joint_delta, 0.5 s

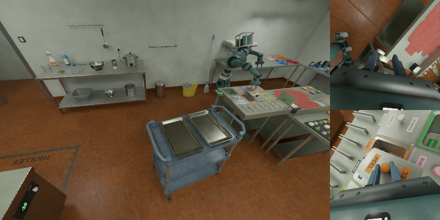R joints 108 50 -128 114 -113 98 158, 421 -370 1005, 8 -67 -74, -99 1 -11, 26. L joints 60 85 -53 138 79 -80 -48, 367 297 1073, 36 -7 -93, 91 -18 37, 42. Torso joints 468. Base. Camera 424 -2271 1882, -46 61 -64, 78 62 3

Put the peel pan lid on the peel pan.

R452460497523514584535474 L500500500500500501500500 B500500500
